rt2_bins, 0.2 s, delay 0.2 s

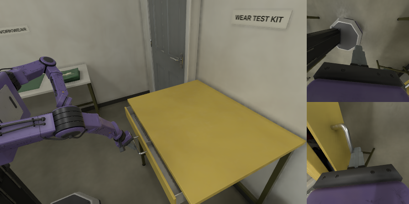R 586 -35 760, 47 0 -88, -88 -1 -47, 0. L 258 200 847, -14 0 -99, 99 0 -14, 0. Base. Camera 473 -724 1502, 31 79 -53, 91 -40 -8

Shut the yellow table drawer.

0 132 128 128 128 128 128 255 128 128 128 128 128 128 255 128 128 128
